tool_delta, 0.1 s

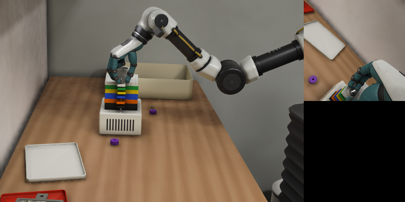R -75 430 1598, 0 100 0, -95 0 -33, 16, tips 15 31 124, 24 63 125, 6 62 124, -10 43 56, -22 42 51. Base. Camera 623, 1 30 95, 100 -5 0

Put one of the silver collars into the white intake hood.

R499500477500500500512t500495500i500506500m500506500r500499504l500499503 B500500500
